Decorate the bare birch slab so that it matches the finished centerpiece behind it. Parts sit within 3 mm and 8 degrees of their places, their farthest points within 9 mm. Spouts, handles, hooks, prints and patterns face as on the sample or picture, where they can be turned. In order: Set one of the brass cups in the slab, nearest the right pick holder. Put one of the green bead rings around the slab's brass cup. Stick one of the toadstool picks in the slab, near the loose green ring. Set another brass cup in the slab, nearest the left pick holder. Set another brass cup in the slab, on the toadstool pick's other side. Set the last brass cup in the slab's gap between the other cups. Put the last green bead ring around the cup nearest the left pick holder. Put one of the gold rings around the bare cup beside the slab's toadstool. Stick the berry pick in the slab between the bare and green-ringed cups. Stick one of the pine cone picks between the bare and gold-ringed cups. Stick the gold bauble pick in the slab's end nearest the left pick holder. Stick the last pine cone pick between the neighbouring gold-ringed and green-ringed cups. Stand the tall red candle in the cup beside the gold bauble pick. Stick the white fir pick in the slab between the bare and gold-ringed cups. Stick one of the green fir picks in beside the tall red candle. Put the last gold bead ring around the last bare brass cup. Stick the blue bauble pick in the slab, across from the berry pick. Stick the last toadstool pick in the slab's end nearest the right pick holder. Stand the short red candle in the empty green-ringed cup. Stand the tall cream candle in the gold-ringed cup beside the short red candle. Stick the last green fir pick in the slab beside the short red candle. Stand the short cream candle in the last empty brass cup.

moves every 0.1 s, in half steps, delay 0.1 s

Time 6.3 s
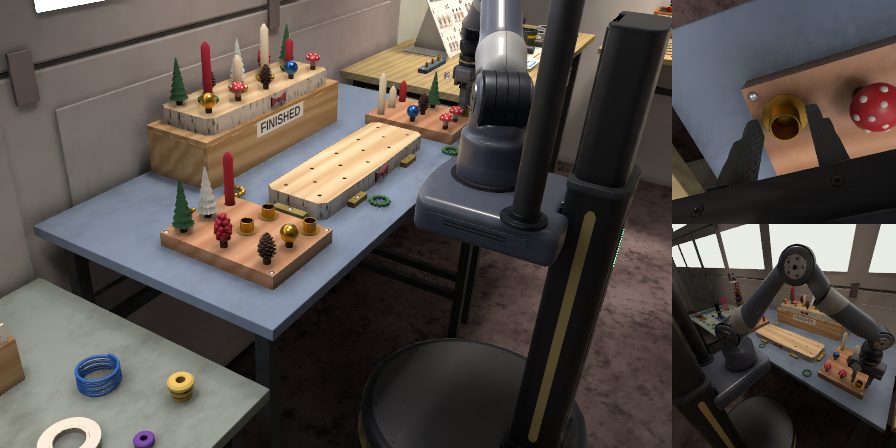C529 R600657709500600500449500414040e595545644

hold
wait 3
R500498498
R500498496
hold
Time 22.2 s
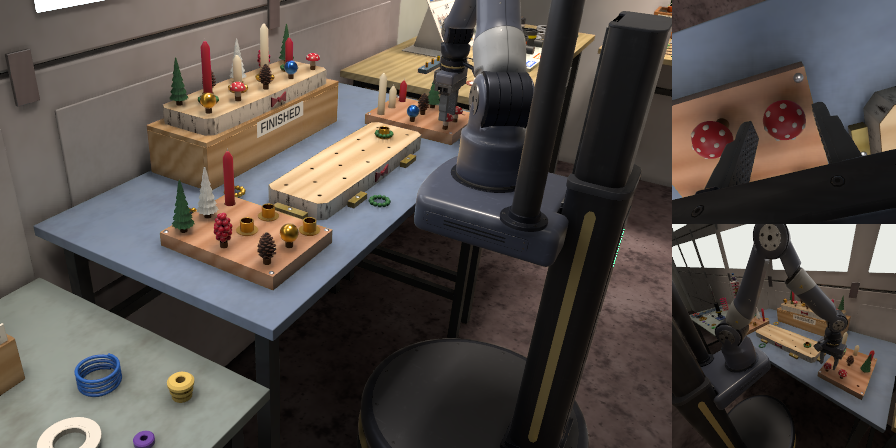C529 R582652678500600500449500414052e586528625

R500510500
R500502498
hold
hold
hold
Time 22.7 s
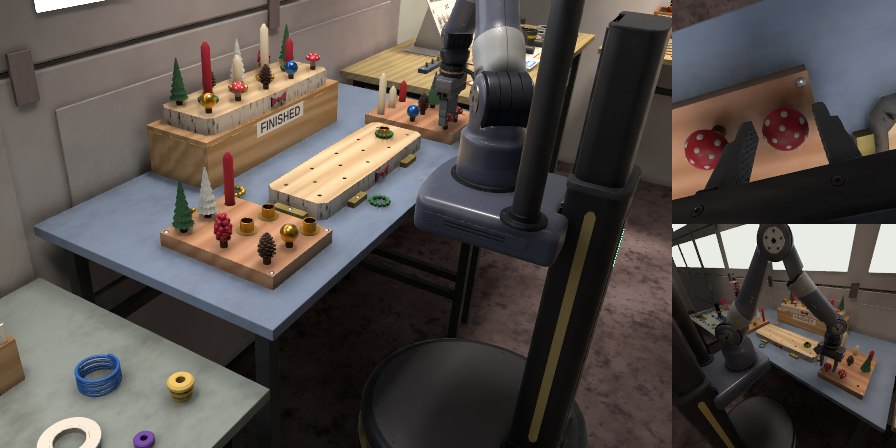C529 R583655678500600500449500414052e586529627

R500498500500500500496
hold
hold
R500500498500500500496
hold
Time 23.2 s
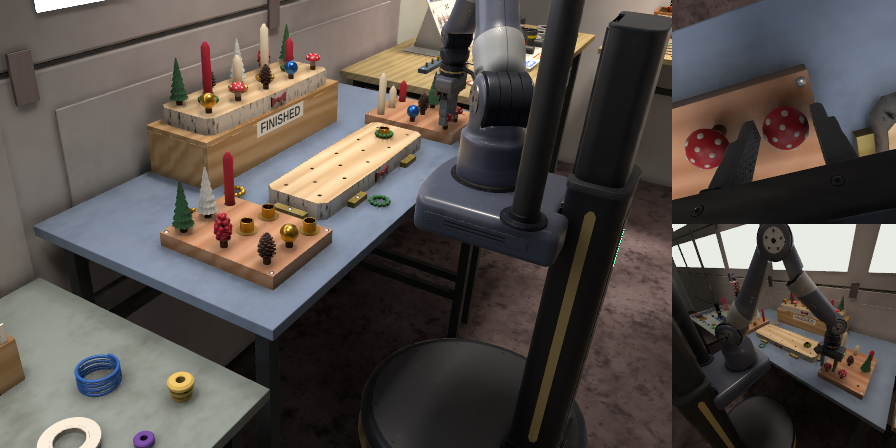C529 R583655678500600500449500414048e586529627

R500500498500500500496
hold
R500500500500500500496
hold
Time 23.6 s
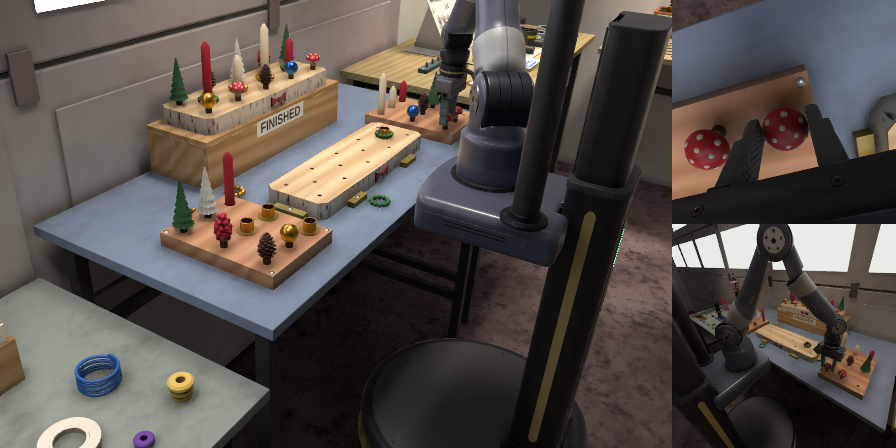C529 R583655678500600500449500414040e586529627

R500500500500500500496
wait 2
R500496500
R500478500
R498458496
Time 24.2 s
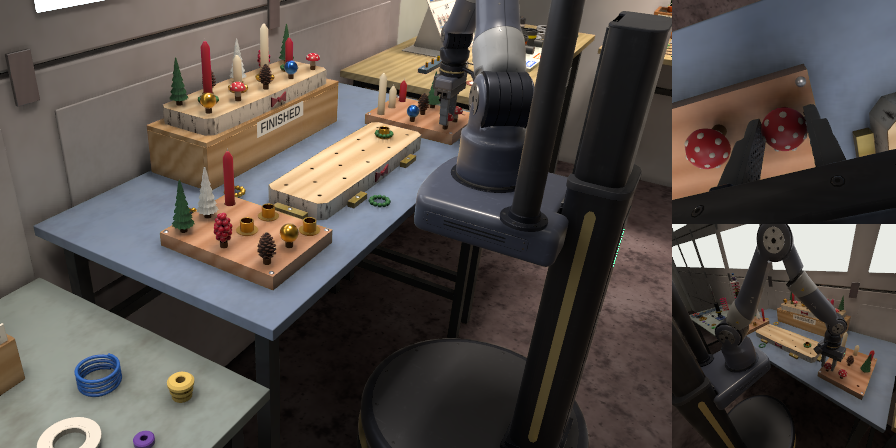C529 R582654678500600500449500414037e586529627

R489450485
R475454469
R459464446
R443474427
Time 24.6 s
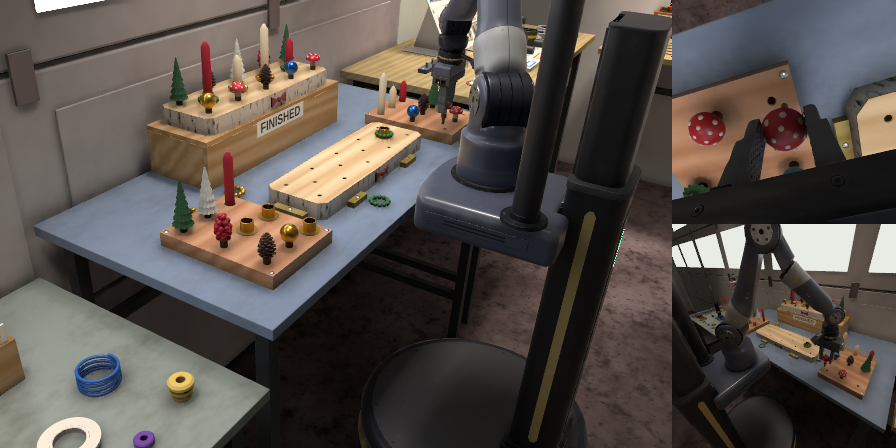C529 R579644674500600500449500414037e585524619

R434482417
R432488415
R432490413500500502500
R432492413
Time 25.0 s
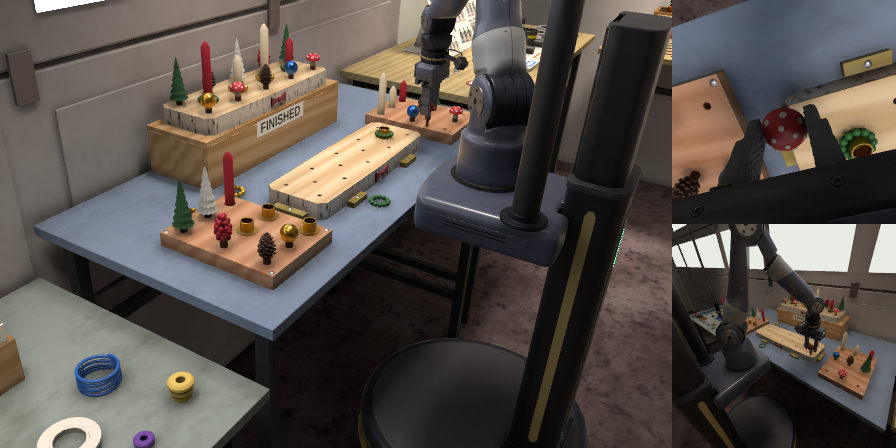C529 R563641654500600500449501414037e580517602

R430494413
R432496415
R432498415
R432498415
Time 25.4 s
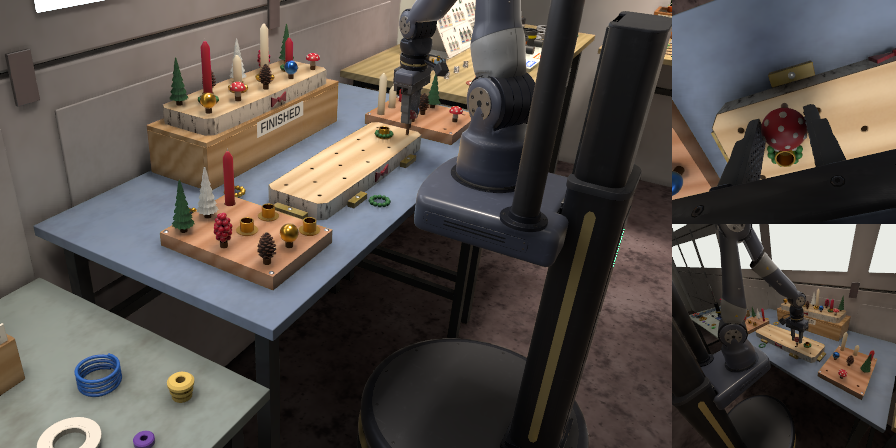C529 R550640637500600501449501414037e578515594

R430496415
R430496415
R430498413
R430500413
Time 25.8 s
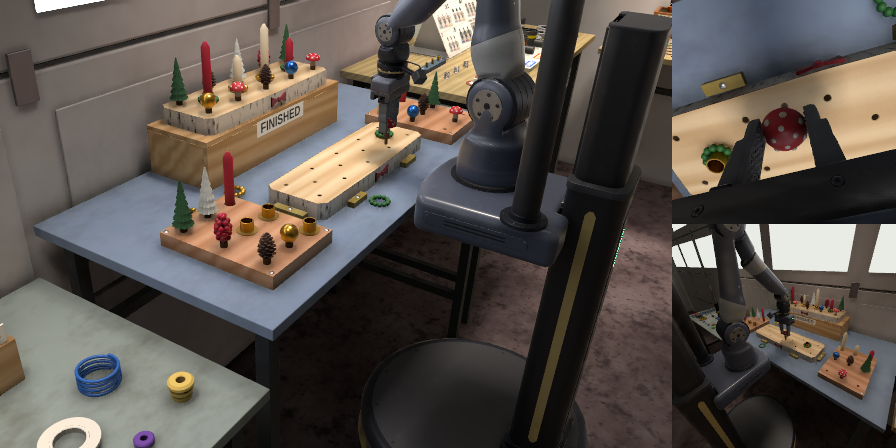C529 R535639618500600501449501414037e576514586

R430502413
R430506415
R432510419
R439516425
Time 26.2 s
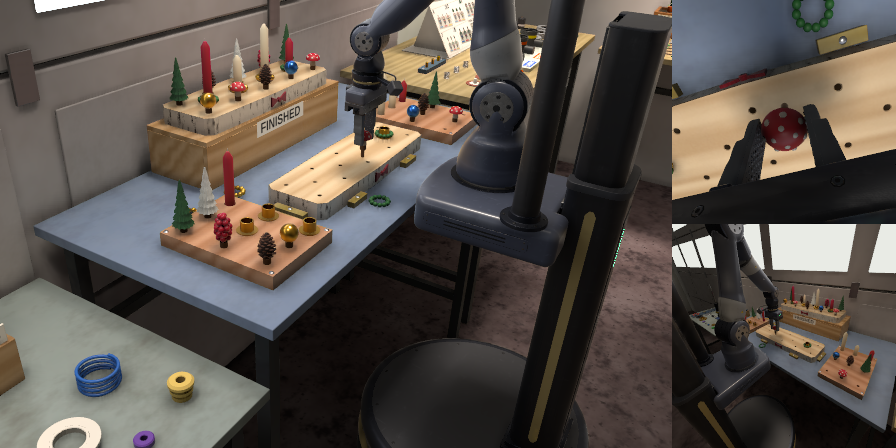C529 R521640599500600501449501414037e570515582

R455524446
R472526467
R487516487
hold
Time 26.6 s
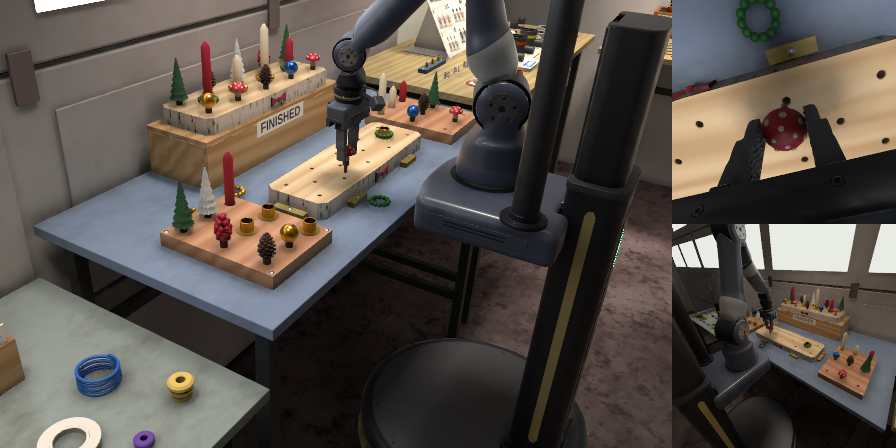C529 R513645588500600500449500414037e561517579

hold
R502500500
R502502500
R502510500500502500500
R504518500
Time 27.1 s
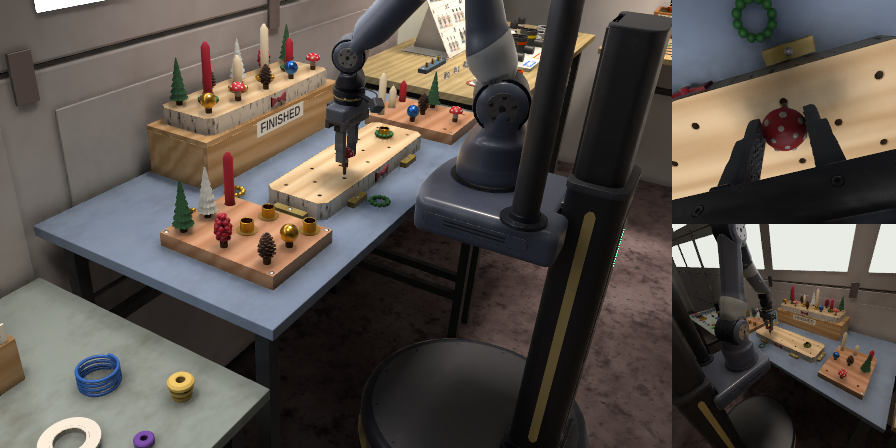C529 R512645588500600500449500414037e560517579

R502524500
R502524502
R502522502
R502518500
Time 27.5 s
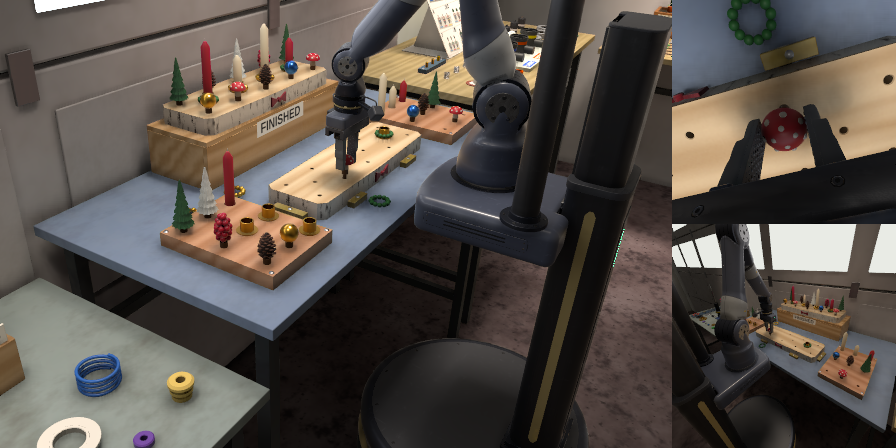C529 R513651588500600500448500414037e554520581

R500510500
hold
R502500500
hold
R502500500500500500515
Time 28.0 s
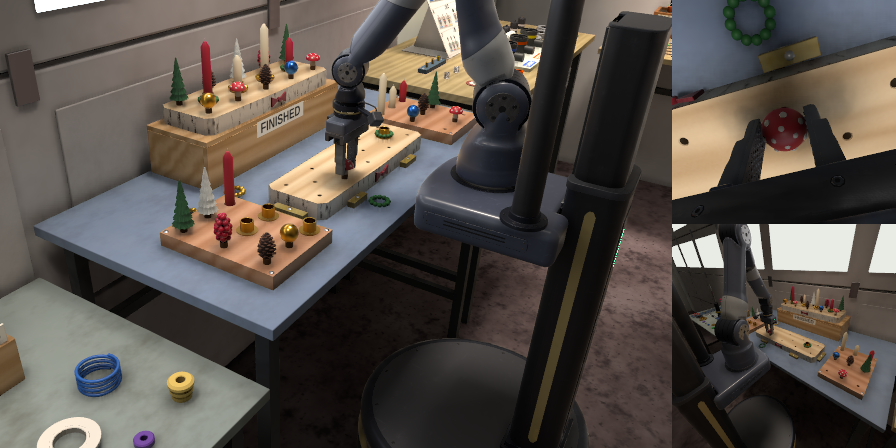C529 R513653588500600500448500414037e553520581

hold
hold
hold
R502496502
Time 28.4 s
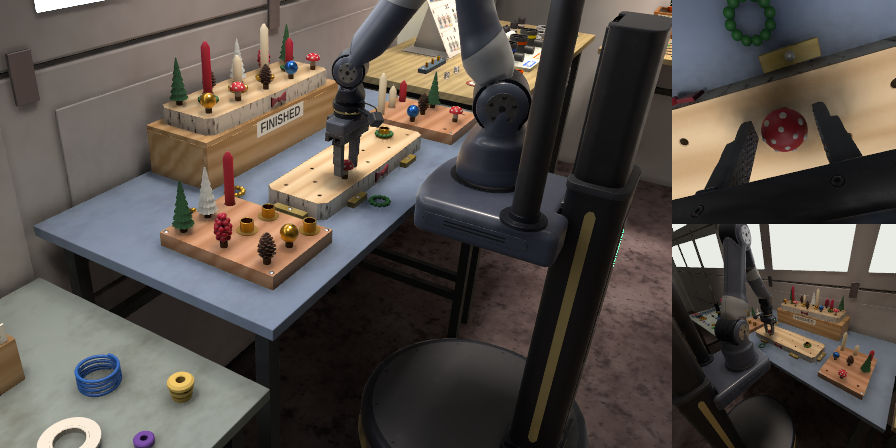C529 R513653588500600500448500414052e553520581

R502476502
R500454496
R493452478
R484464455500500500496
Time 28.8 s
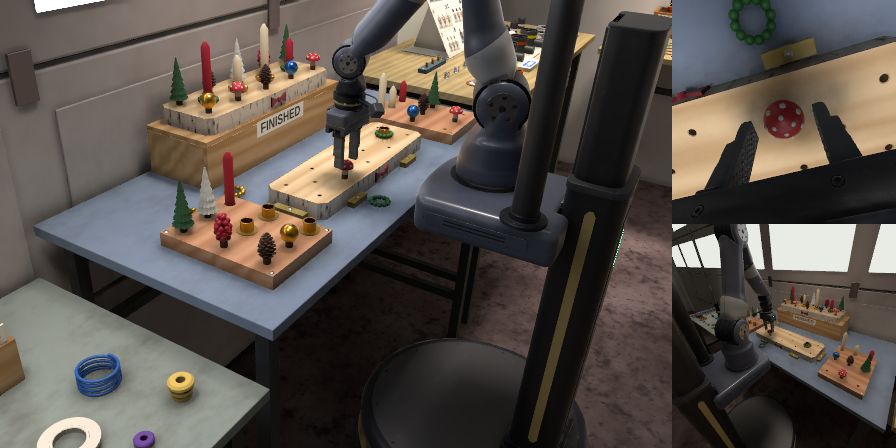C529 R513646587500600500448500414052e558518580

R475480427
R470492406
R469502398500500500496
R467508396
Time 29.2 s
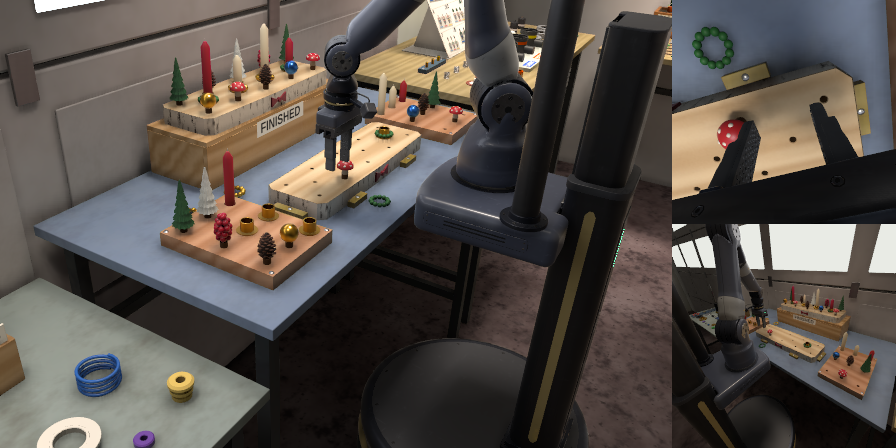C529 R507643571500600500448500414044e560517573

R467514394498500500497
R467518396
R467522398
R469526402
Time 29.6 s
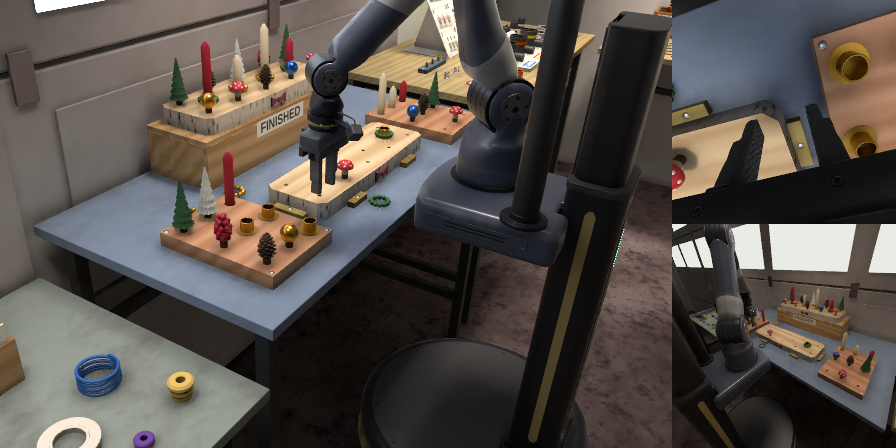C529 R499646545500600500448500414041e550522561

R474536419
R483542445
R491542474
R498536492
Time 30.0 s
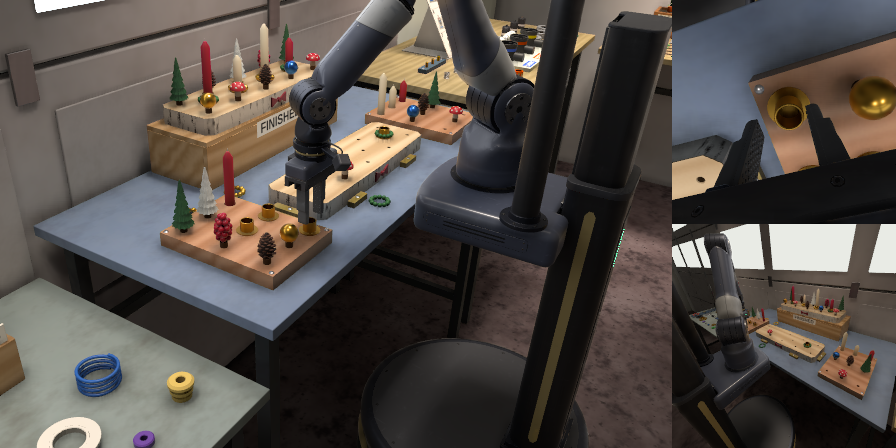C529 R495655532500600500448500414041e542529552

R500520500
hold
hold
R502500502
R502500502500500500460
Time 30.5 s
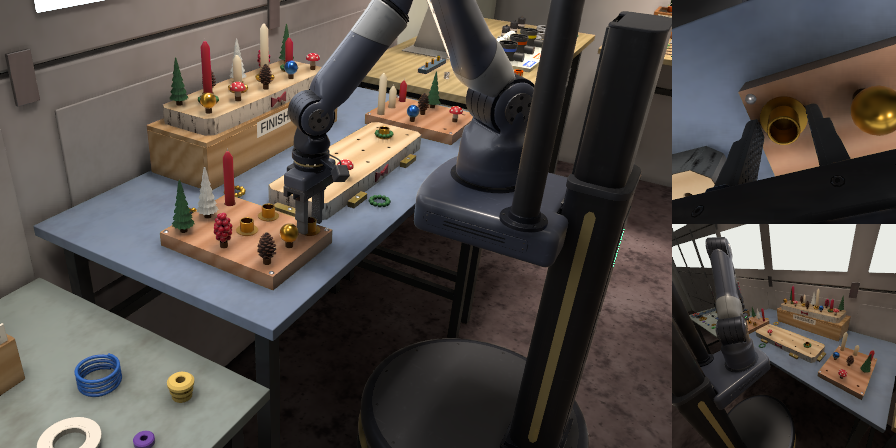C529 R495658532500600500448500414041e540530552

hold
hold
hold
R502496500
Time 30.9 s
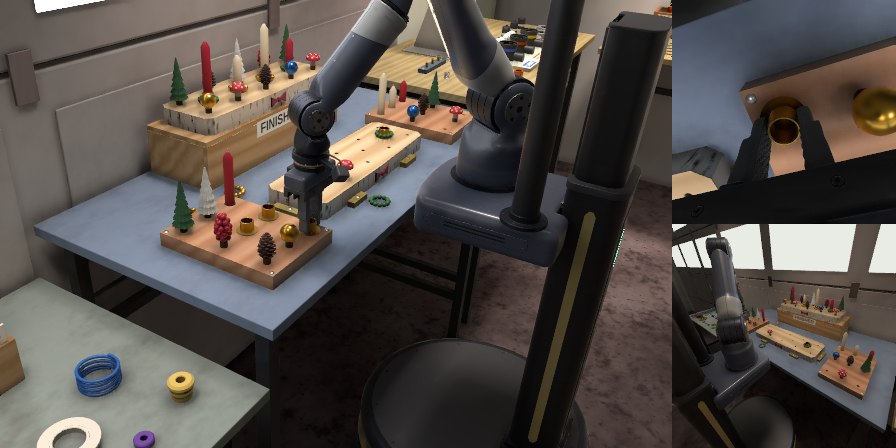C529 R495658532500600500448500415026e540530552

R502478500
R502458502
R501446516
R502446534
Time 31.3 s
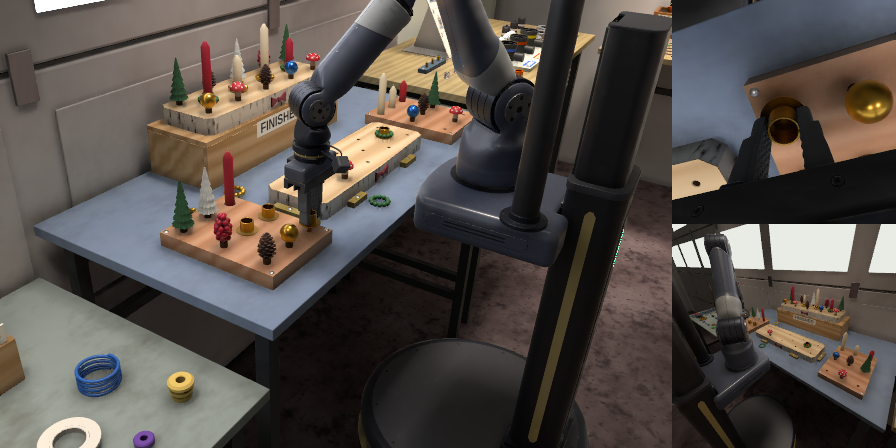C529 R495650533500600500448500414026e544527554

R503456562
R504470586
R505480604
R505486608
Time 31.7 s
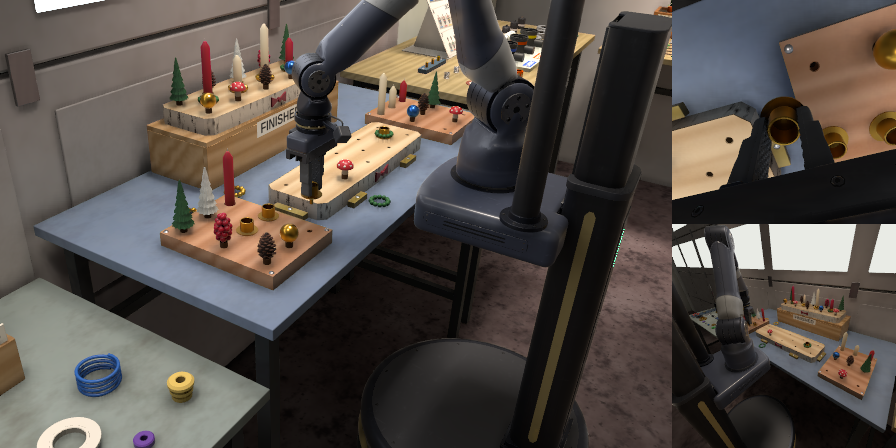C529 R495644547500600499448499414026e549523561

R505492608
R505498606
R505506604
R504514592
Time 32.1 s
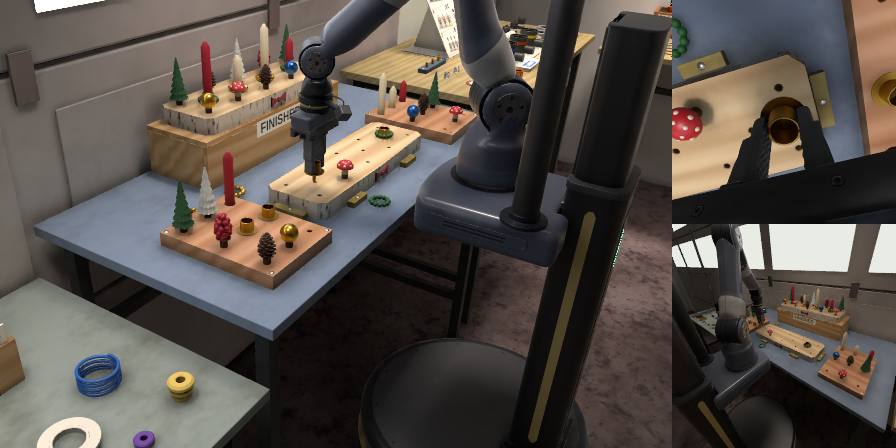C529 R496643570500600499448499415026e552521571

R503524566
R502528538
R501520516
hold
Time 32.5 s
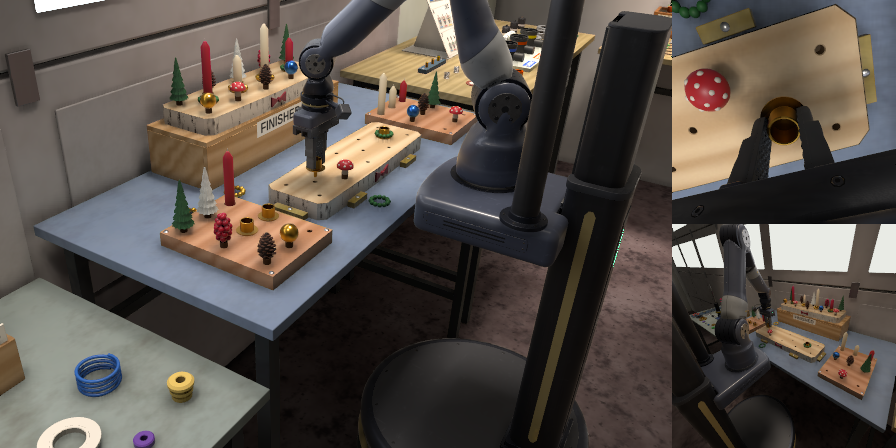C529 R496648582500600500448500414026e547523578

hold
hold
R502508500
R504518498500498500500
R502522498
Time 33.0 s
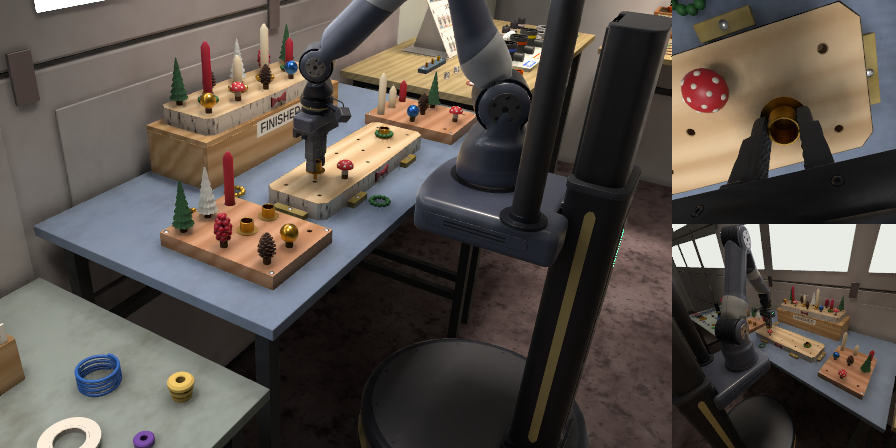C529 R496649582500600500448500414026e547523578

R502522500
R502522500
R502518500
R502510500
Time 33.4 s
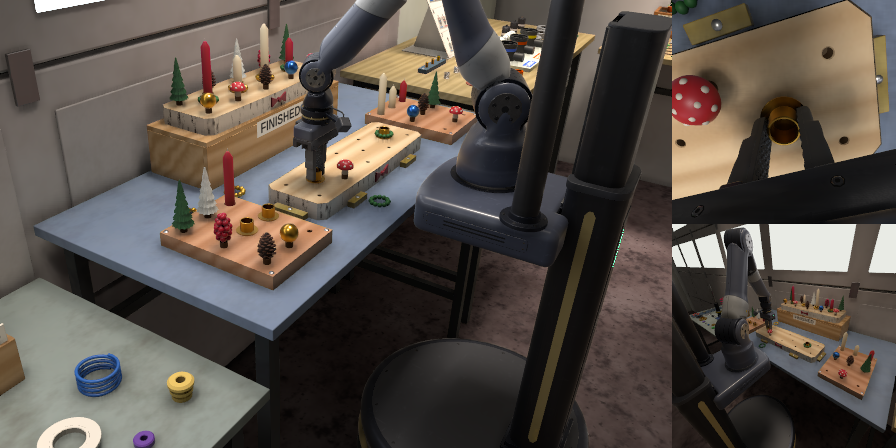C529 R496654582500600500449500414026e543525578

hold
hold
R502498500498500500515
hold
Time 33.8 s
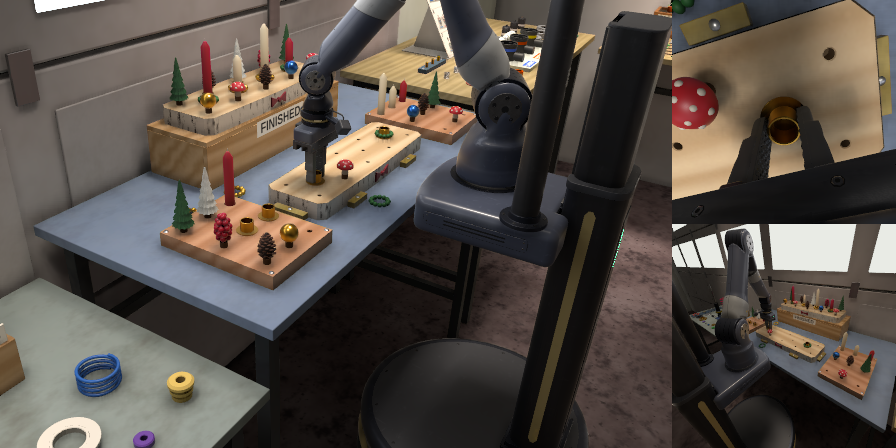C529 R496655582500600500449500414028e542526578

hold
hold
R502496502
R500478500
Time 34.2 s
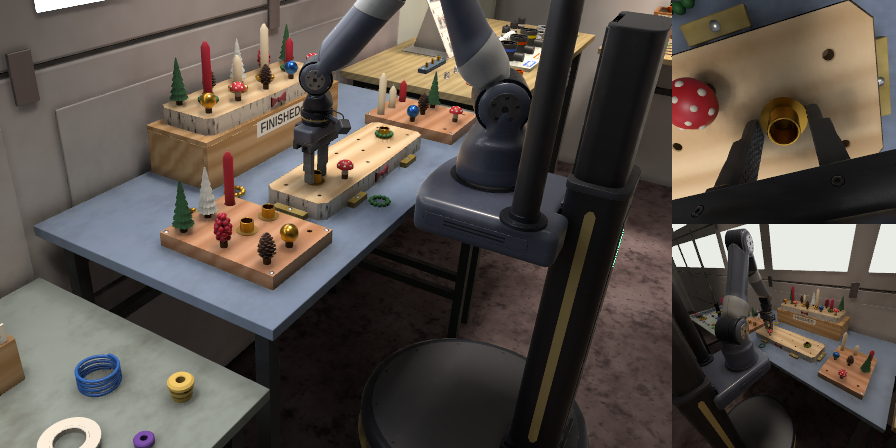C529 R496655582500600499449500414041e542526578

R496460492
R483460469
R469470446
R453480426
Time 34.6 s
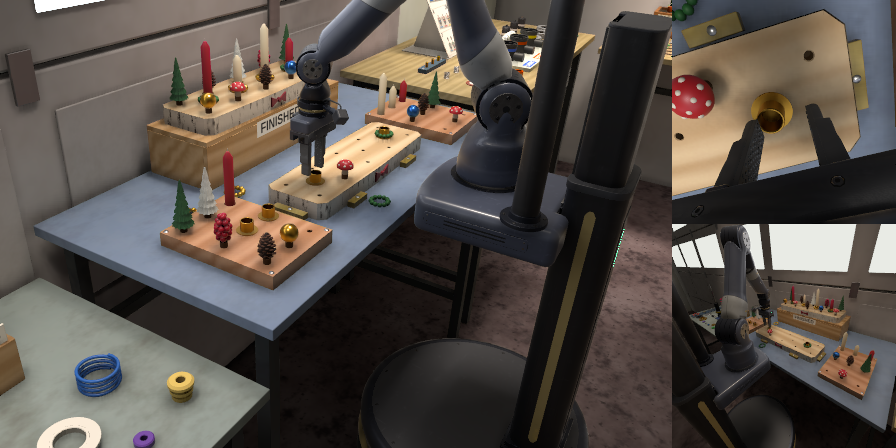C529 R492647576500600499449500414041e546524575

R448488413
R446496409
R444500409
R444502407
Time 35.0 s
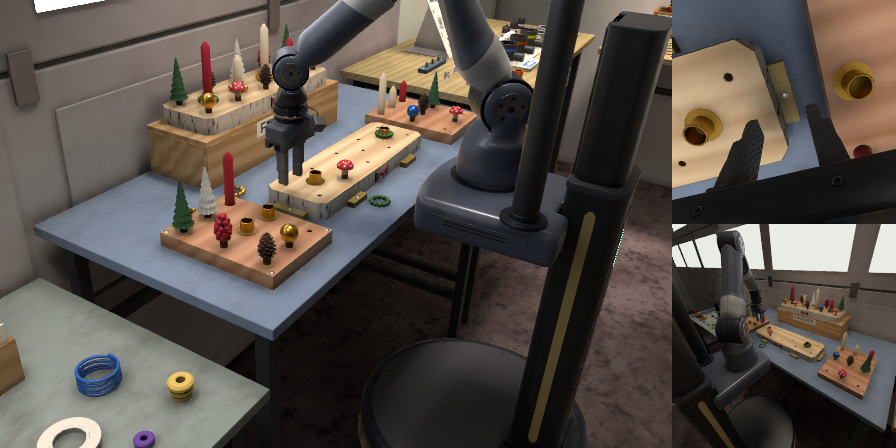C529 R482646559500600500449500414041e541526568

R446506409
R446512409
R448518415
R457528430
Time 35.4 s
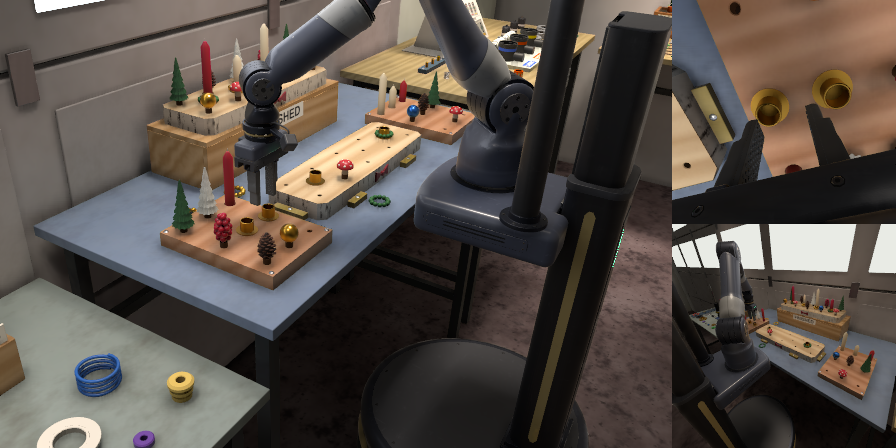C529 R470648539501600500449500414041e533534558

R472536453
R487538477
R496532494500500502500
R502518500
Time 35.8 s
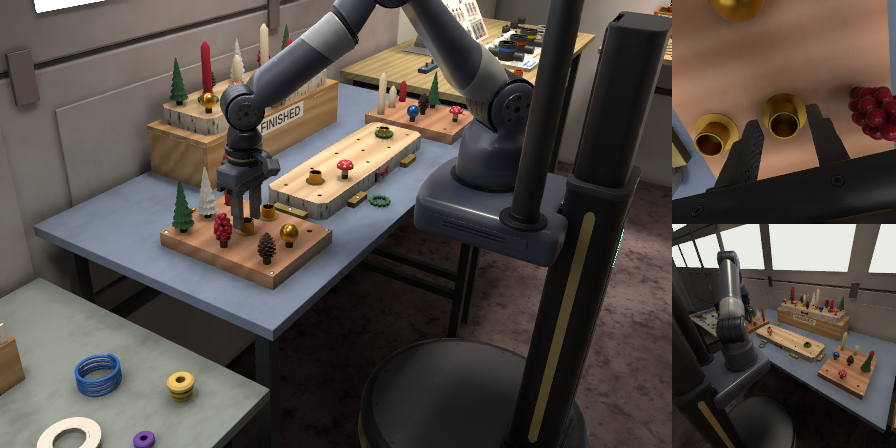C529 R465656529500600500449500414041e526542551

R502506502
hold
R502498502
hold
hold
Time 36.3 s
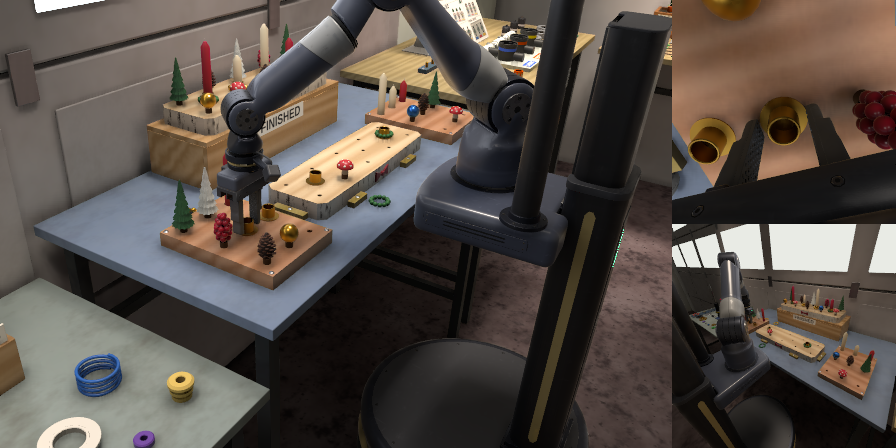C529 R465657530500600500449500414041e525544551

hold
R502498502
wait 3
R502498502500500500460
hold
R502498500
hold
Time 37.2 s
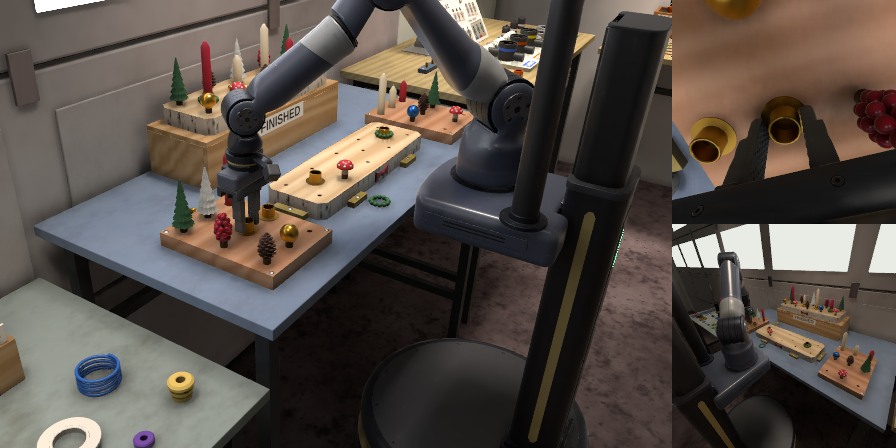C529 R465657530500600500449500414026e525543551

hold
hold
R502486502
R502464502
R508446508
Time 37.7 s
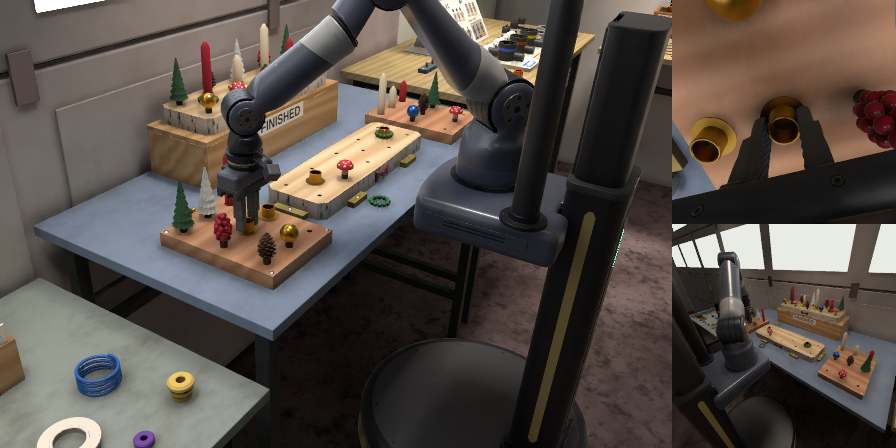C529 R465657530500600500449500414026e525543551

R515440521
R528444543
R543456568
R554468587
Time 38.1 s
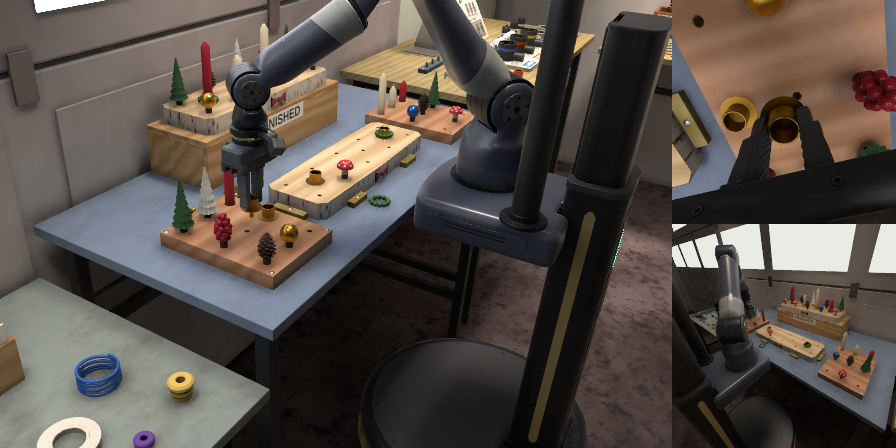C529 R468645534500600500449500414026e532535555

R560476595
R560484595
R560488595
R560490595
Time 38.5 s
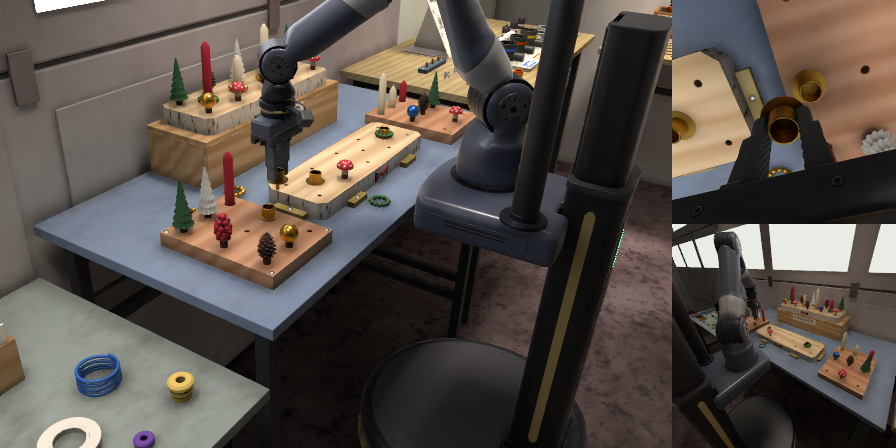C529 R479640554500600499449499414026e542526565

R560494595
R560496595
R559498597
R559502597
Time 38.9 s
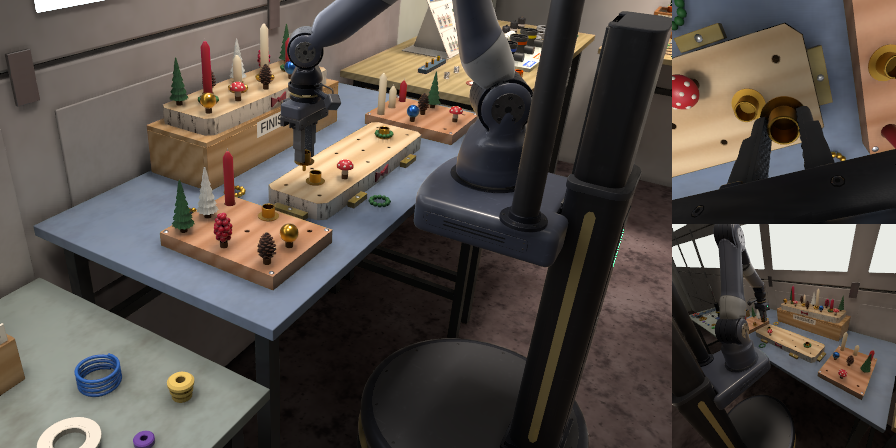C529 R492639575500600499449499414026e552521574

R558506595
R558512593
R554520589
R543530570
